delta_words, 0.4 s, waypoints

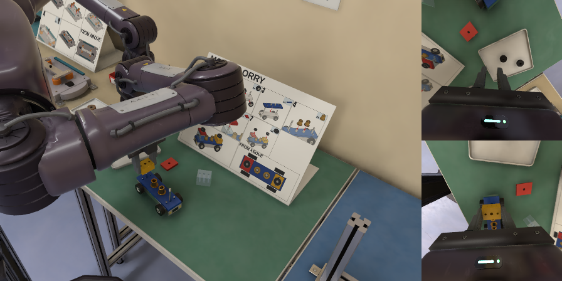R -149 719 698, 0 100 0, 75 0 66, 39. L -171 696 855, -1 100 0, -100 -1 -4, 24. Base. Camera 807, 3 67 75, 100 -4 0

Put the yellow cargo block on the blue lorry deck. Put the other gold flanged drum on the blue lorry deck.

R right 1 down 10 ccw 1 close 10 L right 0 B500500500
